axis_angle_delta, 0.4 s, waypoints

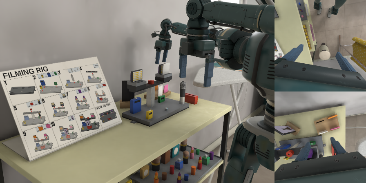R 103 -700 237, 6 -12 -99, -89 -45 0, 68. L 416 -12 323, 0 0 -100, 0 100 0, 110. Base. Camera 973 662 534, -45 -85 -29, -89 46 1

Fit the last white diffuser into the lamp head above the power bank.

right position: -0.6 -1.8 -13.6; rotation: 0.75 0.40 0.53 9.1
left position: 0.0 0.0 0.0
